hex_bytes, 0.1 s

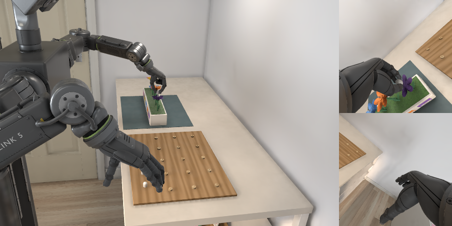R -56 375 482, 0 100 0, 100 0 8, 81, tips 13 -10 103, 18 89 104, 3 90 105, -11 90 102, -24 88 86. L -32 502 1310, 0 100 0, -98 0 -18, 9, tips 13 -27 104, 20 -48 105, 6 -48 105, -8 -35 52, -18 -33 47. Base. Camera 661, 2 42 91, 100 -4 0

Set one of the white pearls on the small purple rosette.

8008008008008008000008008008008008008008008008008008008008008008008037FE814800800800FFF800800800800800800800800800800800800800800800800800800
